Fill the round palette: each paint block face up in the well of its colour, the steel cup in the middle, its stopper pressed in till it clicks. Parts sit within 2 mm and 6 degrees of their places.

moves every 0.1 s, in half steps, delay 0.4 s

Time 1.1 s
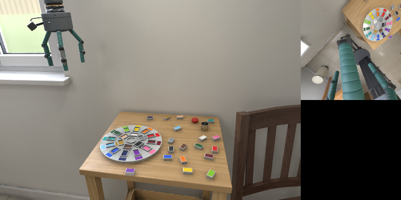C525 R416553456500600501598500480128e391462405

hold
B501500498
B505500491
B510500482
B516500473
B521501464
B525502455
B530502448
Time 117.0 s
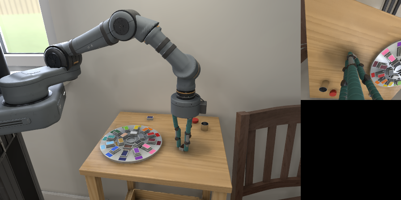C525 R530622414500600500430500429024e482514427

R392484501500552502500
R390492501500552502500
R390500501500554504500
R392504501500554504500
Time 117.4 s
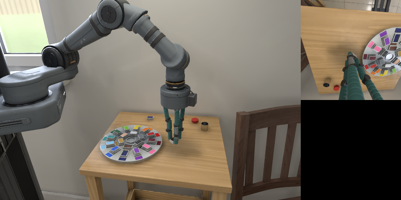C525 R519613414501600500414501450024e472505429

R406510503498552502500e444484504
R426514502498550502500e458494501
R450518501500548502500e476498497
R472518499500542502500e494504494
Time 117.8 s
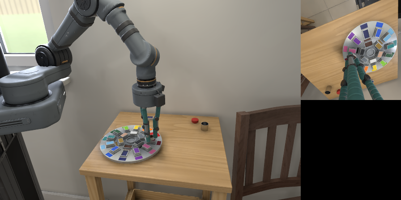C525 R495611414501600501401501487023e456496431

R488516500500524502500e504506496
R498512500500508502500e504508498
R500510500e504508498
R500506500
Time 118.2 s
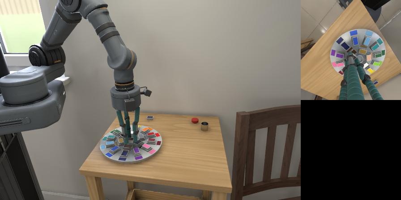C525 R479614414501600500403501525023e446493431

hold
hold
R500502500500496500500
R502506500500492500500
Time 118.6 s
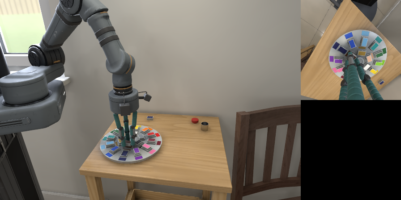C525 R477617414500600500406500535023e447495430

R502510500
R500514500500498500510
R500510500500500500506
hold
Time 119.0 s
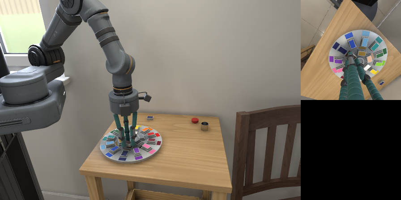C525 R477617414500600500406500534023e447495430

hold
hold
hold
R500486502
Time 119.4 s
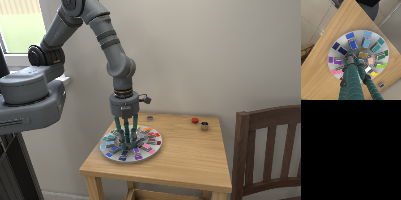C525 R477619414500600500405500532030e448496429

R502472510
R511466534500496498500
R522470559502494498506
R528478581504492500500
R535486591504492500500
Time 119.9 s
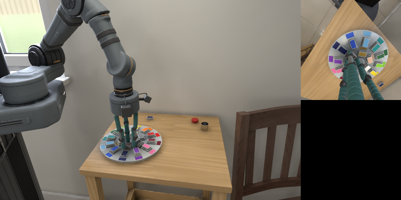C525 R478618414500600500405500532030e447496430

R535492595504494500500
R533496595504494500500
R533498595504492498500
R535502595504492498500
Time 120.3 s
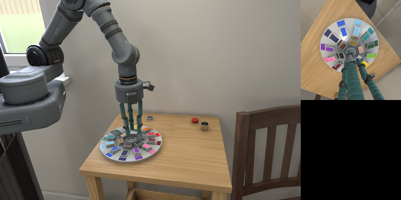C525 R482612429501600502404500527036e446492437

R535506595504494498500
R535510593504494498500e513524548
R530512583504492498500e513526542
R524514569504492498500e513524534
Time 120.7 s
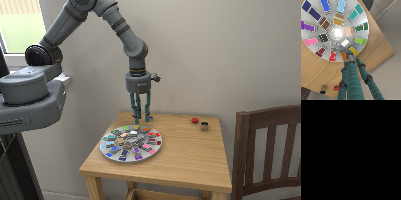C525 R490611449501600504402500522036e448493449

R517518546504494498500
R511518526504494498500
R504516510
R500512502
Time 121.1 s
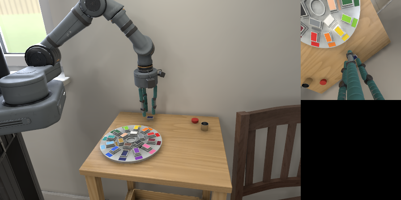C525 R496613469501600505401500517036e452498459

R500508500
R500506500
hold
hold
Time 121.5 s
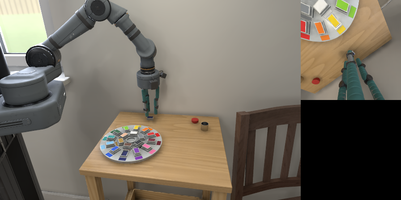C525 R498617474502600507401501514036e454502463

hold
R500508500
R500518500
R502522500
R500522500502500500484
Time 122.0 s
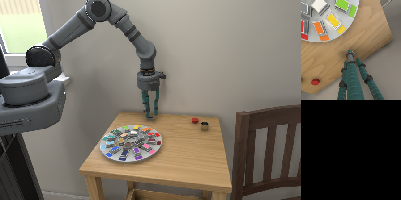C525 R498618474502600507401501514036e455502463

R500514500
R500506500
hold
hold
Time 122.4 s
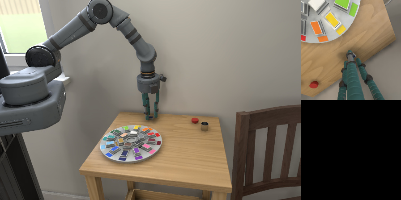C525 R498621474502600507401501514036e456504463

R498486498
R496472490500504500500
R489462468498522502500
R480462445498544504500
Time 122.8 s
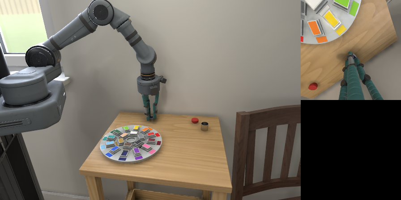C525 R498623474502600508401501514024e457505462

R474468423498554504500
R469476409498556504500
R467484403496556504500
R467490403496556504500
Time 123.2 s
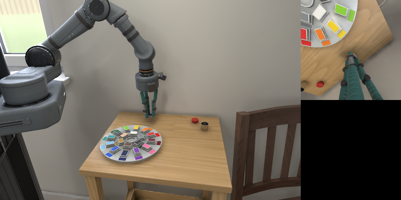C525 R496616469502600507403500525023e454501461

R467492403496554504500
R467494403496554502500e477490453
R465498403498556502500
R465500403498556502500
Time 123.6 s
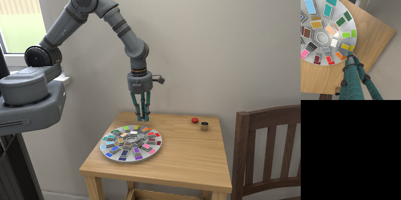C525 R490612450503600506422499562023e449494451

R467504403496556502500
R469508405496556502500
R472510417498554500500
R476514431498554500500
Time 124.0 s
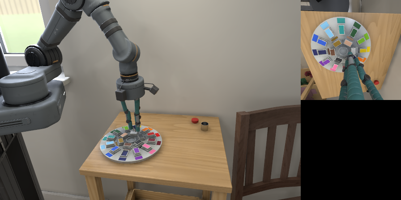C525 R484611431503600504449498586023e444492440

R483516452498550500500
R491516472498542500500
R496514488498526500500
R498512496
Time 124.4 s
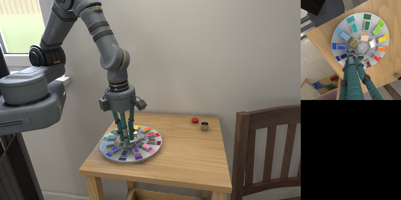C525 R476612409504600501494499600023e443491429

R500508500
R502506500
hold
R500500500
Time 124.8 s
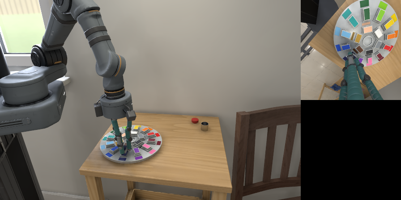C525 R474615404504600499519500598023e443493424

hold
hold
R500510500
R500518500500500500510
R500514500500500500506
